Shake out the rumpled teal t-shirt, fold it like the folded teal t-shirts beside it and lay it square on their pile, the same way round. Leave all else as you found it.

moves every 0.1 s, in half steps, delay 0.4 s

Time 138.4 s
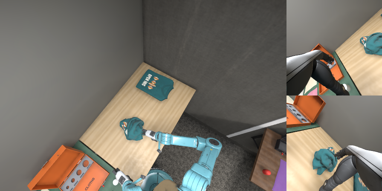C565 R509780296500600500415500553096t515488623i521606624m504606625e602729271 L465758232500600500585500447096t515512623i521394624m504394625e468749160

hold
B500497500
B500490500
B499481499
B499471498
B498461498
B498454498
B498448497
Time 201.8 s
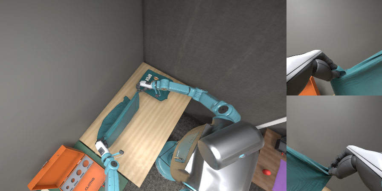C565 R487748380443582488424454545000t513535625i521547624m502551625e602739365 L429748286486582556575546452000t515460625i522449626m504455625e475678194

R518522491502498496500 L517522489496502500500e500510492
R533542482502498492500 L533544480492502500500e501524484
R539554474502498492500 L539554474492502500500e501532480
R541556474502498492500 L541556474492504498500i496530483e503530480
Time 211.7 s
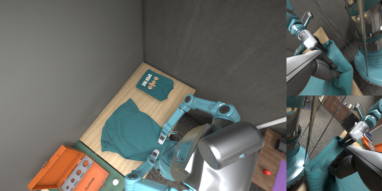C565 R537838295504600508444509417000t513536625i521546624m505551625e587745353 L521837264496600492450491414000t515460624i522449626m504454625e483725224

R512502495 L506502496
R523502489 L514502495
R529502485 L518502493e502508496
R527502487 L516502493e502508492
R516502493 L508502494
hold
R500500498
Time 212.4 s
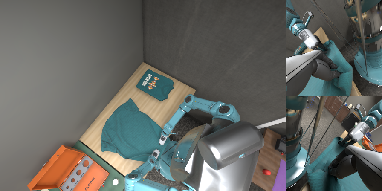C565 R540838294504600508444509417000t513536625i521546624m505551625e589746353 L522837264496600492450491414000t515460624i522449626m504454625e483725224

hold
hold
R500502500t508542477i496476485m500487492 Lt506460477i496528484m501512492
Rt505527488i498490494m499497496 Lt503476488i498514493m501500497
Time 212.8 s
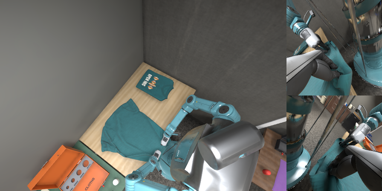C565 R543838293504600508444509417000t513536625i521546624m505551625e593747353 L524838263496600492450491414000t515460624i522449626m504454625e483726223

Rt503501498i500514502m499513500 Lt501503498i499491500m500486501
Rt503486500i500523501m501517500 Lt500520501i499481501m499476501
Rt503482501i501522501m501519501 Lt500523501i499480499m499477501
Rt501483501i501517499m501513501 Li499485499m500484500
Rt500493500i500506499m500506500 Lt500507500i499494499m500494500
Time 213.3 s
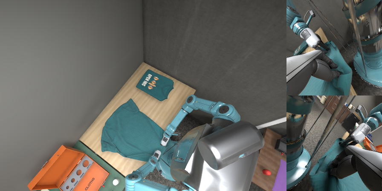C565 R544839293504600508444509417000t512537624i520549625m503552624e593747353 L524838263496600492450491414000t515458624i523447626m505452624e483726223

Rt500499500i500501500m500501500 Lt500501500i500499500m500499500
Li500501500
hold
hold
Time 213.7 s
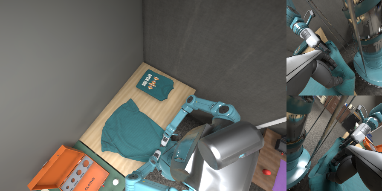C565 R544839293505600508444509417037t515521624i521573625m505573625e593747353 L524838263496600492450491414037t515479624i521427625m504427625e483727223

hold
R498484500 L500486502
R496468500 L500470502e486478495
R496462502 L498462504e484474491
R496462500 L496462504e484472491
R496462500 L498462504e486472493
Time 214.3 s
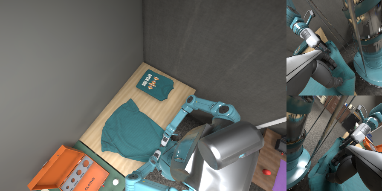C565 R544838292505600508444509417037t515521624i521573626m504573625e593747353 L524838263496600492450491414037t516479624i521427625m504427625e483727223

R496464502498502500500 L496462502502498500500e487474487
R495466514496514504500 L488464499506488498500e486482461
R497466524494524508500 L480468495510476496500e489494431
R499468528492530510500 L474468491512470497500e496500414
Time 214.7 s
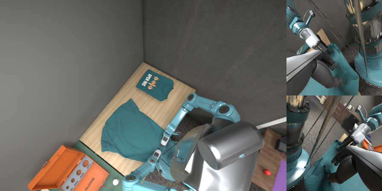C565 R543830292504600508444509417037t515521624i521573626m504573625e593745356 L524830264496600492450491414037t516479624i521427625m504427625e480721222

R497468528491530512500 L474468491514468497500e502500412
R497468530491530512500 L474468491514468497500e508502414
R497468530491530512500 L474468493514470497500
R497468530489532512500 L476468493514470497500
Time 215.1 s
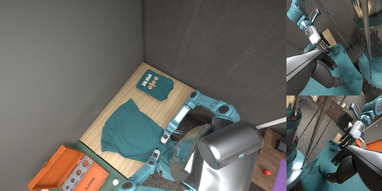C565 R541822296501600504435504424037t515521624i521573626m504573625e599743360 L521822263498600497461497408037t516479624i521427625m504427625e478717214

R497468528491532512500 L476468491514470497500
R497470528491530512500 L476468491514470497500
R497472526491528512500 L476472493514472497500
R499482518496518508500 L484482495508482498500
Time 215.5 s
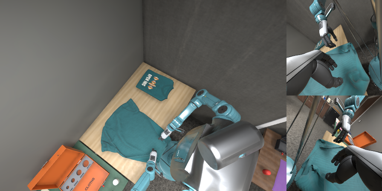C565 R540815302493600497419493441037t515521624i521573626m504573625e612744362 L516815262500600507483507402037t516479624i521427625m504427625e479717196

hold
R498500502
hold
R498496504500502498500t500498500i500502500m500502500
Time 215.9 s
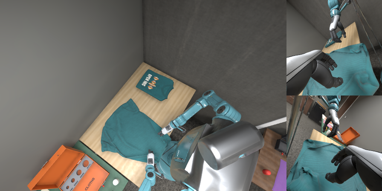C565 R539809307484599493410483461037t515521624i521573626m504573625e624744361 L511808261500599517504517402037t516479624i521427625m504427625e483717182

R489470528500512496500t500492500i500508500m500508500
R475442555500520496500t500487500i500513500m500513500
R469428569500526494500i500510500
R469426571500526492500
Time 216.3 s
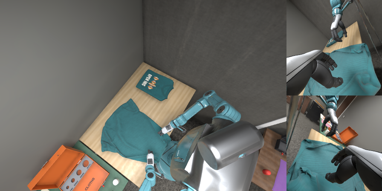C565 R539809308484598494409483462037t515521624i521573626m504573625e625744361 L510808261499599517505517402037t516479624i521427625m504427625e484717181

R469426569500526492500
R469426571500526494500e479466531
R469428571500528494500e477466529
R469428571500528494500
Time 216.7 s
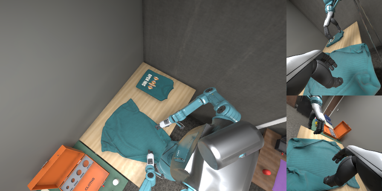C565 R534797319487599496404486476060t515509625i521585626m504585625e625741365 L510808261499599517505517402037t516479624i521427625m504427625e484717181

R469428569500526492500
R469426569500526492500
R467426569500526494500
R467426571502526494500
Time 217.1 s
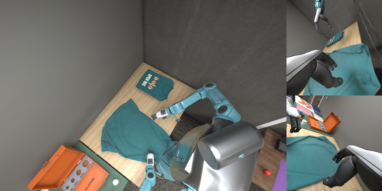C565 R528781334491600498400491496062t515508624i521585626m504586625e621734371 L510808261499599517505517402037t516479624i521427625m504427625e484717181

R469426571502526494500
R471432565500526494500
R482458539500516496500
R493484514
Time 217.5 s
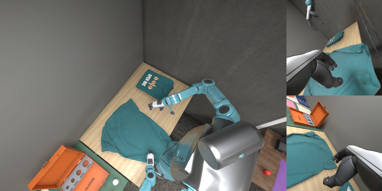C565 R521765349496600499401496515062t515508624i521585626m504586625e614727375 L510808261499599517505517402037t516479624i521427625m504427625e484717181

hold
hold
R500502500500500500500
hold
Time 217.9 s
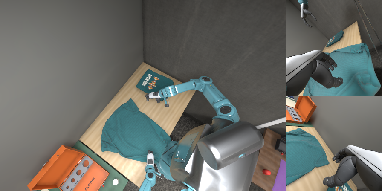C565 R516754360500600500404500529062t515508624i521585626m504586625e607722378 L510808261499599517505517402037t516479624i521427625m504427625e484717181

L500500502502500500500
L502494510504500498500
L505484522508502494500
L510470539514504491500
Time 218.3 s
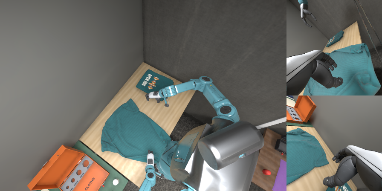C565 R516754360500600500404500529062t515508624i521585626m504586625e607722378 L510808261499599517505517402037t516479624i521427625m504427625e484717181

L514458551521506487500
L517446559525510483500
L519436563525514481500
L519428563525518481500
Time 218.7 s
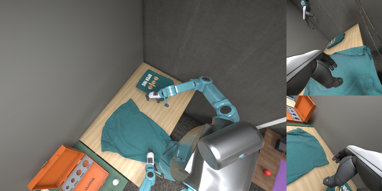C565 R516754360500600500404500529062t515508624i521585626m504586625e607722378 L511806264502598522504521402037t516479624i521427625m504427625e484718181

R500500500 L517422559523520481500
L516422547519522483500
L508426536513524487500e508512498
L497434526504522492500e508514496
